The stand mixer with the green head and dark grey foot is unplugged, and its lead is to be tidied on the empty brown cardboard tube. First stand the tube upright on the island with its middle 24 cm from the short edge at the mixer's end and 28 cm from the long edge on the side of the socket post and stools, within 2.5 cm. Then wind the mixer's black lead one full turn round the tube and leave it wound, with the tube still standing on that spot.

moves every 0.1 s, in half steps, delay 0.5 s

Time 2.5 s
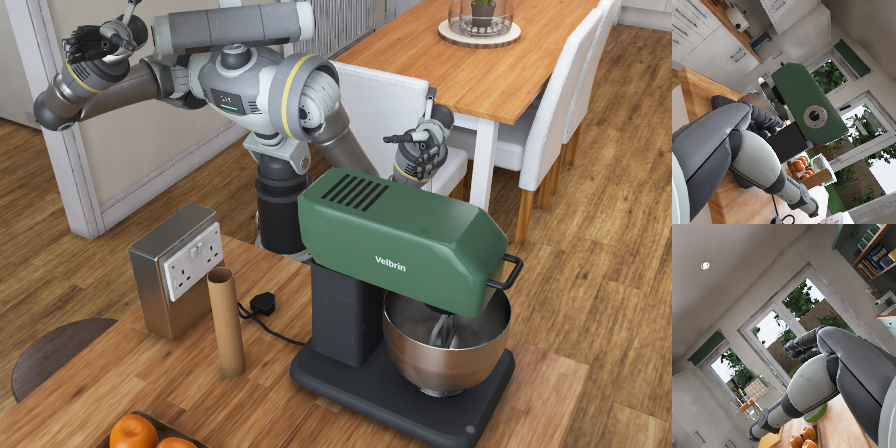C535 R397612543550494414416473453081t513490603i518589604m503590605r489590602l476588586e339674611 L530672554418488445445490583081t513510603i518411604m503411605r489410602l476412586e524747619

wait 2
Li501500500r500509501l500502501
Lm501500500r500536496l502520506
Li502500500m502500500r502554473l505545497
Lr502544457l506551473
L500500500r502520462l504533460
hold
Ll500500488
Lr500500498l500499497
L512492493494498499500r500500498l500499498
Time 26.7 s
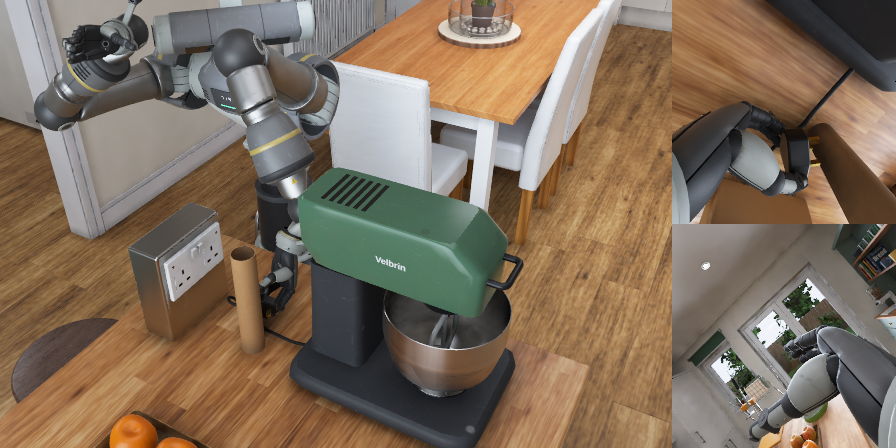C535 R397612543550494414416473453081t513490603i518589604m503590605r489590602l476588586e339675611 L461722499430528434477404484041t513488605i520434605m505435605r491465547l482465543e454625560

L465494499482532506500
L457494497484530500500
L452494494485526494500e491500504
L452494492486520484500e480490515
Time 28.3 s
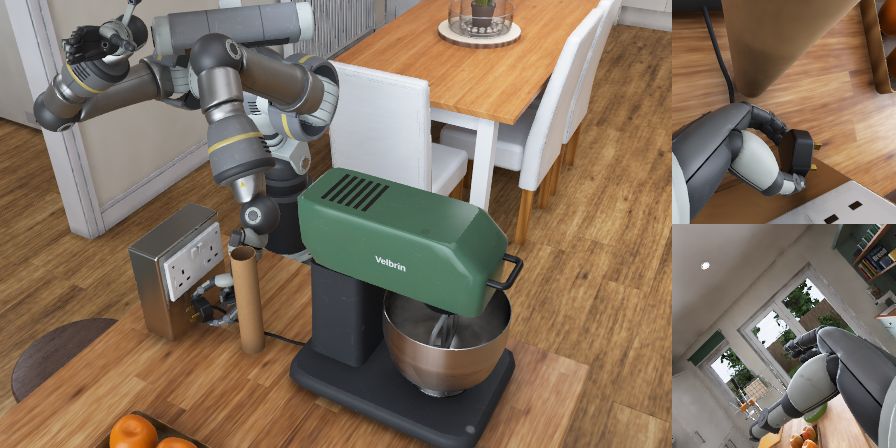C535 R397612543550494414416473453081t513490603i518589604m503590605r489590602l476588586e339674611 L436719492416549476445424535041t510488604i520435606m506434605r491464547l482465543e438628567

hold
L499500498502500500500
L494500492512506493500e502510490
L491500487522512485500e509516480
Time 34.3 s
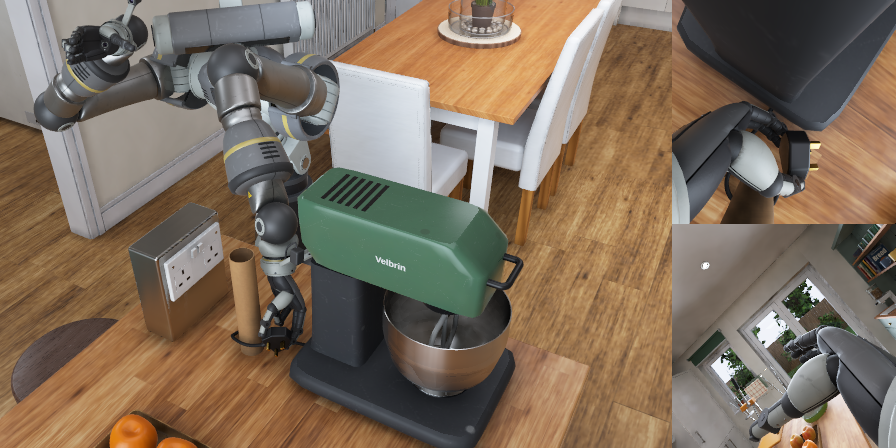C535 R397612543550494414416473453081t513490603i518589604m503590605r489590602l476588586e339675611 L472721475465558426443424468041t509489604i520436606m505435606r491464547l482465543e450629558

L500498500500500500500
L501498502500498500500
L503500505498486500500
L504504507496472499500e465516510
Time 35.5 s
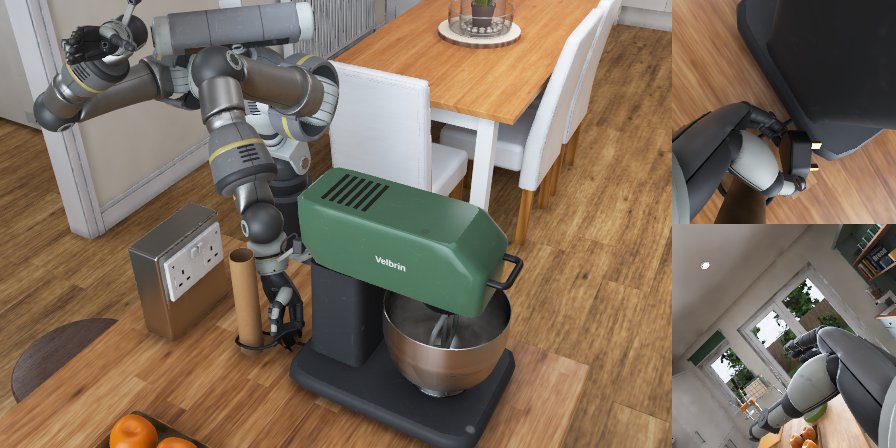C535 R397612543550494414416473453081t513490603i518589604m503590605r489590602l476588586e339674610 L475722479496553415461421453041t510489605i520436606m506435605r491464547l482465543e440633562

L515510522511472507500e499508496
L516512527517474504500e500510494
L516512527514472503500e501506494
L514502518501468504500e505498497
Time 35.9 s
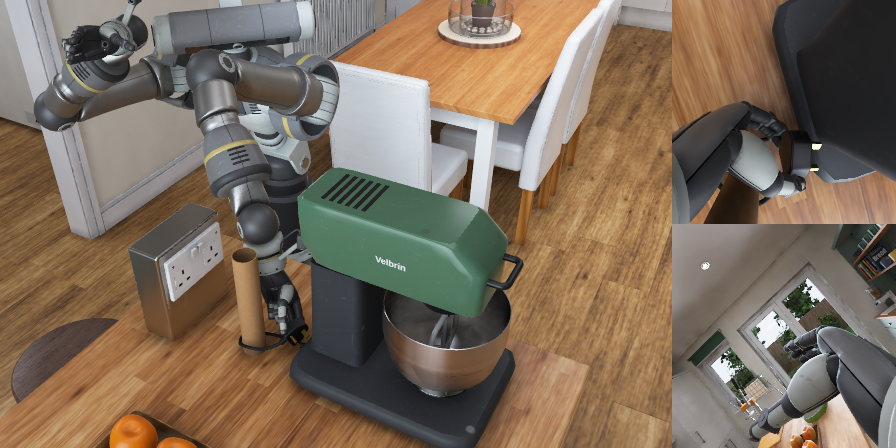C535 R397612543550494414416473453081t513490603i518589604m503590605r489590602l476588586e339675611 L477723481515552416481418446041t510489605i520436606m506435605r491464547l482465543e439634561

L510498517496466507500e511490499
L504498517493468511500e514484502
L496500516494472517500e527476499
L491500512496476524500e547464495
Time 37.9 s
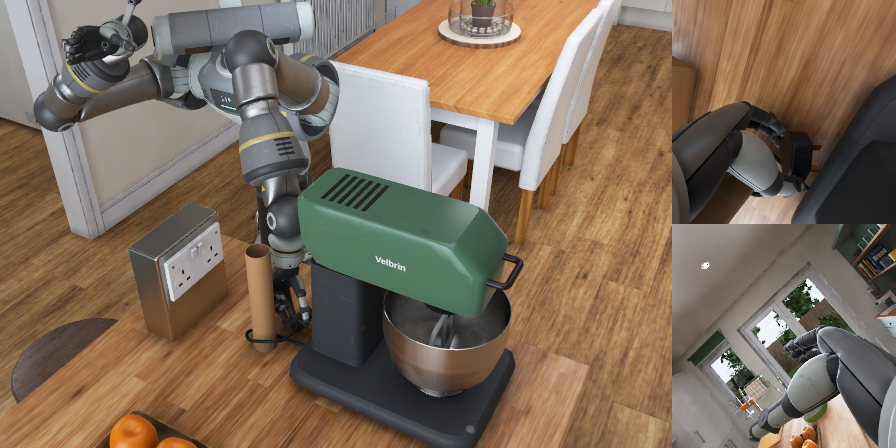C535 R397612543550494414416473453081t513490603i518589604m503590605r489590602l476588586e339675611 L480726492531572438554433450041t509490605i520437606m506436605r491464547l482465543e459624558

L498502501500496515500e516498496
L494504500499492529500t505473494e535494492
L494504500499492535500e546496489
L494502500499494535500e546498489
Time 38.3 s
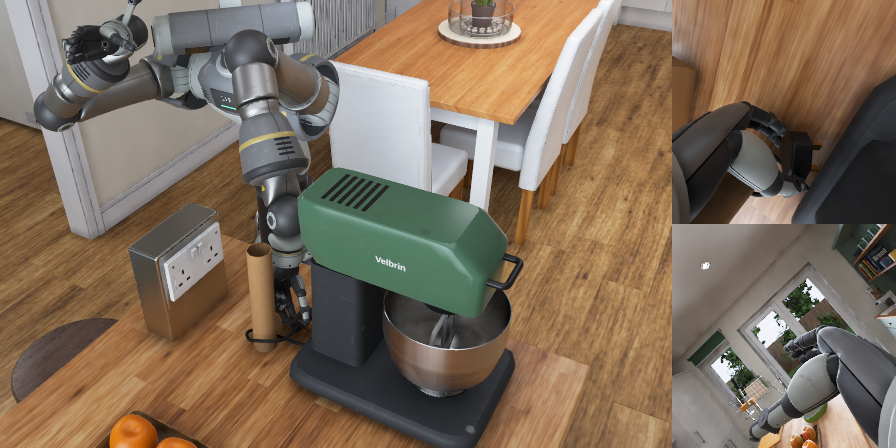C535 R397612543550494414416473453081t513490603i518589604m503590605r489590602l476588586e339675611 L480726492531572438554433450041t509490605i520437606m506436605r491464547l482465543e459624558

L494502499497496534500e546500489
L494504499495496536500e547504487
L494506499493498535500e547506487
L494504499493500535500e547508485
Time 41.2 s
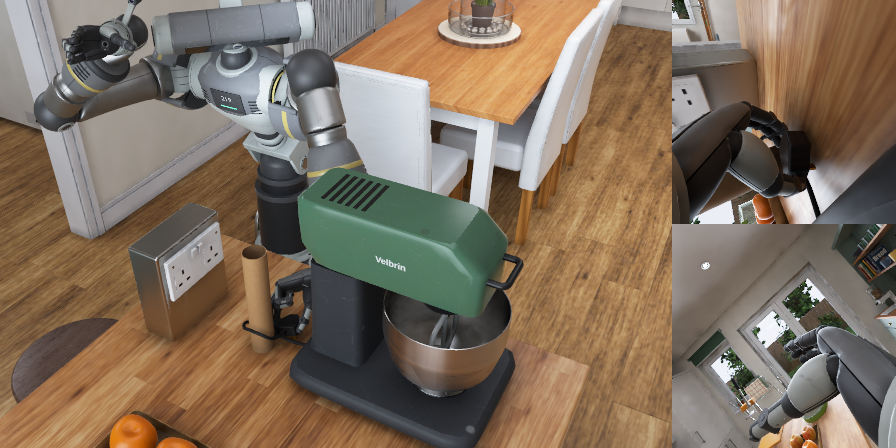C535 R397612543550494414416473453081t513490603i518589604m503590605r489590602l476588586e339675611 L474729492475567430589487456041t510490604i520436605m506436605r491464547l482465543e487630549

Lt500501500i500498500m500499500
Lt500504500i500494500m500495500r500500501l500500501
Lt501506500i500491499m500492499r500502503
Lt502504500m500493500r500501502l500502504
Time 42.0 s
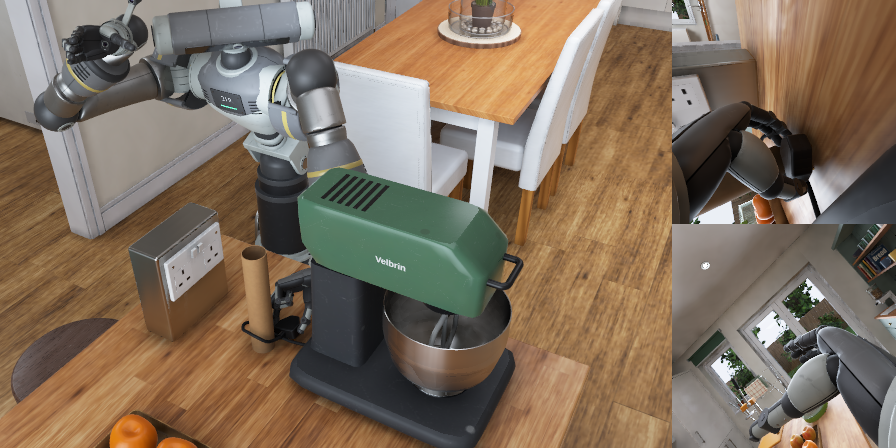C535 R397612543550494414416473453081t513490603i518589604m503590605r489590602l476588586e339675611 L474729492475567430589487456048t510493604i521433606m506432606r491464547l482465543e487630549

L505488512t501499500i499500500m500501500e490490506
L508482517t500502500i500498500m500497500r500500502l500500501e485486509
L508480518t500501500i500499500m500499500l500500501e483484510
L506480518t500503500i500497500m500496500e481486510
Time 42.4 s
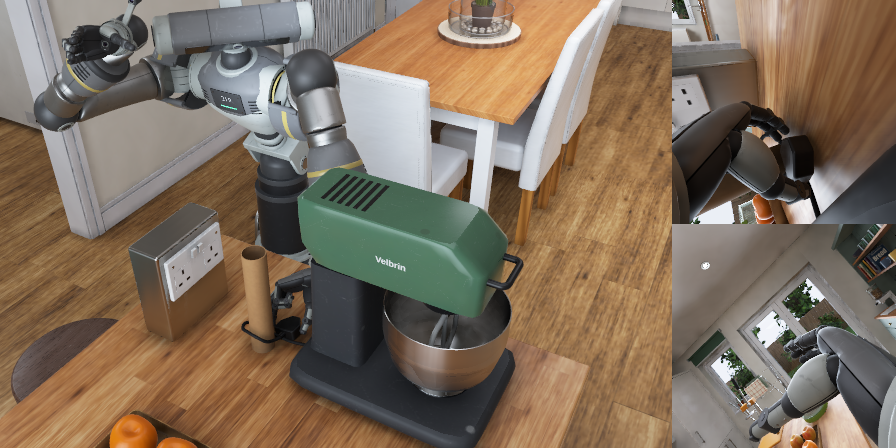C535 R397612543550494414416473453081t513490603i518589604m503590605r489590602l476588586e339675611 L474729492475567430589487456059t512497604i520425605m506425605r492466553l482467547e487630549

L506482518r500501501l500499501e480488507
L505478522500502500500t500502500m500498500e478484513
L507470531e469480517
L510460542e459476523
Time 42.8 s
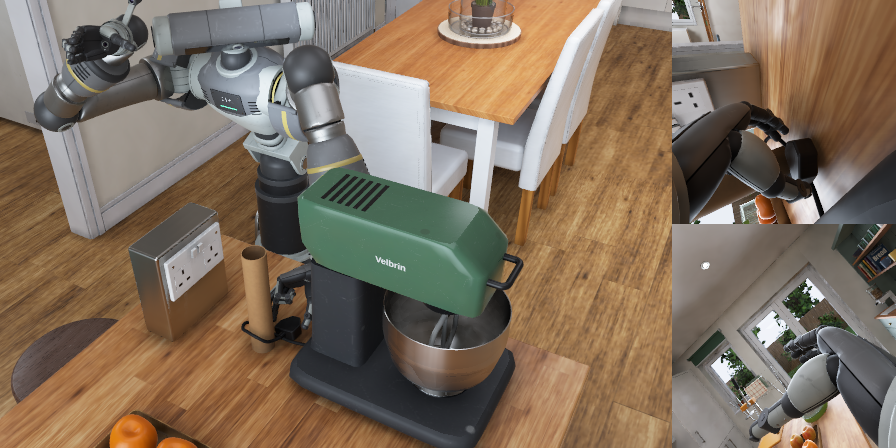C535 R397612543550494414416473453081t513490603i518589604m503590605r489590602l476588586e339675610 L475727494475567430589487456059t513497605i520425605m505425605r492466554l482468549e485628550

L512452550e446478526
L511448554e451474531
L511450554e455476532
L511456548e464480528
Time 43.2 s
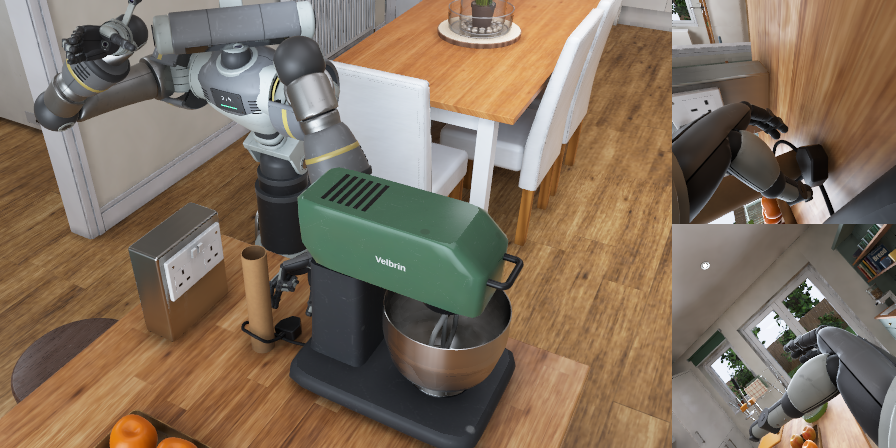C535 R397612543550494414416473453081t513490603i518589604m503590605r489590602l476588586e339675611 L476722498475567430589487456065t512499605i520422605m505421605r492466555l482467550e481624553

L508468535e474488520
L503480519e480492514
L502492509e491500504
Le498502500
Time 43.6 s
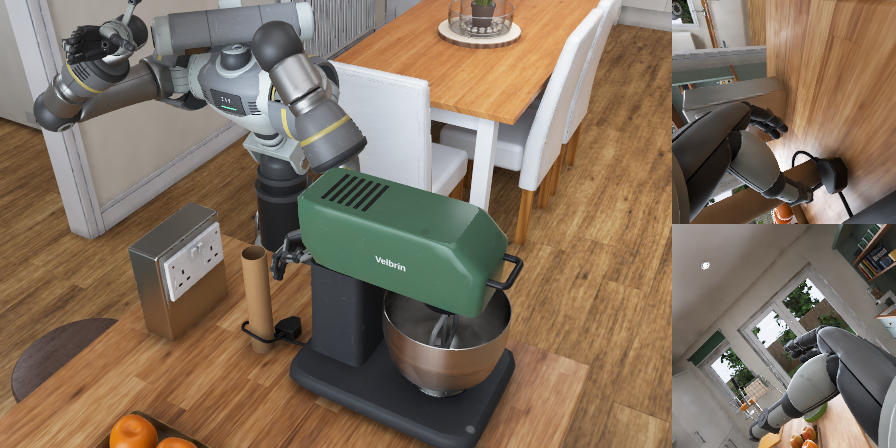C535 R397612543550494414416473453081t513490603i518589604m503590605r489590602l476588586e339674611 L479710510475567430589487455066t512500605i520422605m505421605r492466556l482467550e468617561

hold
hold
hold
hold
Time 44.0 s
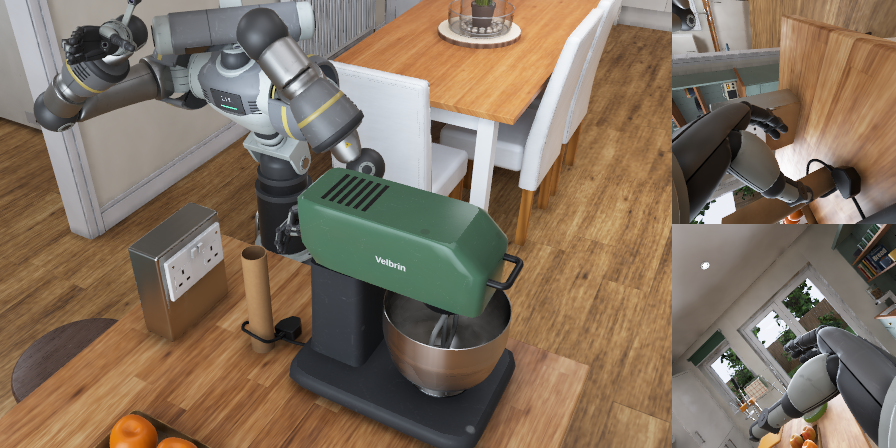C535 R397612543550494414416473453081t513490603i518589604m503590605r489590602l476588586e339675611 L480704517475567430589487455066t512500605i520422605m505421605r492466556l482467550e464616564

hold
hold
hold
hold
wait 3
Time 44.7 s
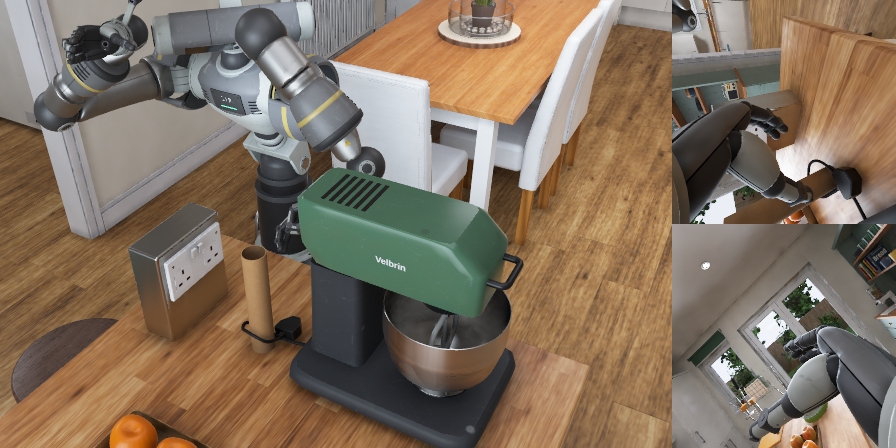C535 R397612543550494414416473453081t513490603i518589604m503590605r489590602l476588586e339675610 L480704517475567430589487455066t512500605i520422605m505421605r492466556l482467550e464616564

hold
hold
hold
hold
hold
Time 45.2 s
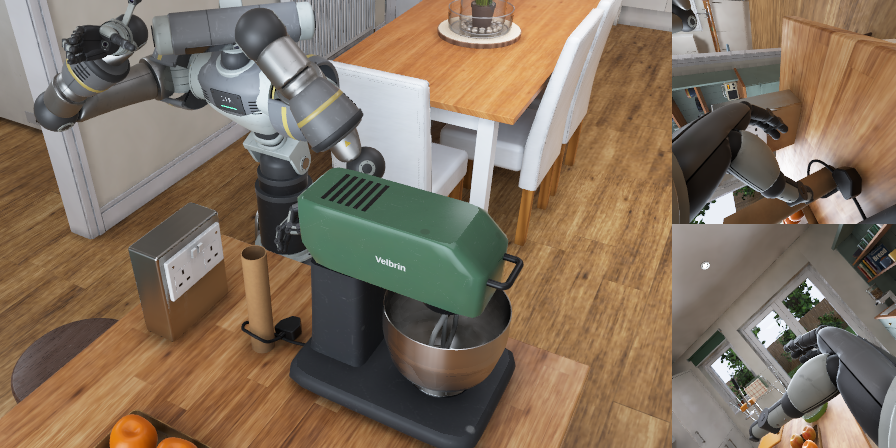C535 R397612543550494414416473453081t513490603i518589604m503590605r489590602l476588586e339675610 L480704517475567430589487455066t512500605i520422605m505421605r492466556l482467550e464616564

hold
hold
hold
hold
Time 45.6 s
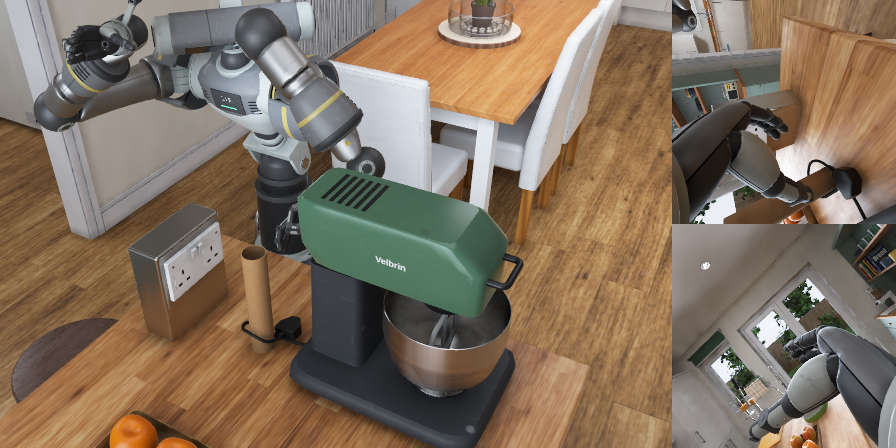C535 R397612543550494414416473453081t513490603i518589604m503590605r489590602l476588586e339675610 L480704517475567430589487455066t512500605i520422605m505421605r492466556l482467550e464616564

done
